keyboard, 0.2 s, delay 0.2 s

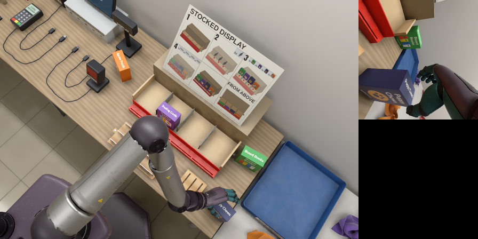R 252 1166 78, 55 70 -46, 72 -11 69, 74, tips 15 2 124, 21 91 125, 4 91 126, -12 91 122, -27 93 108. Base. Camera 1322, 6 94 35, 100 -7 0

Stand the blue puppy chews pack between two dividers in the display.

> a1 f16 s1 e1 x10 thumb 0 5 0 index 0 -5 0 middle 0 -5 0 ring 0 -4 0 little 0 -9 2
